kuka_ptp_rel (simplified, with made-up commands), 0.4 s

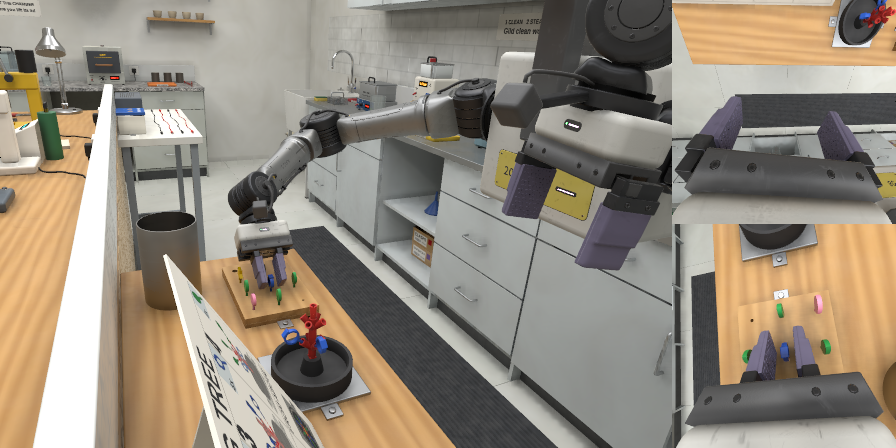R joints 69 51 -87 98 -65 48 -61, 520 -162 897, 0 73 -69, 100 0 0, 24. L joints 101 68 -74 129 -76 100 54, 388 296 1159, 16 -7 -99, -16 -99 4, 94. Torso joints 322. Camera 728 566 1306, -39 -85 -37, -92 40 4

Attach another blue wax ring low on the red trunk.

R: GRIP(5.6)
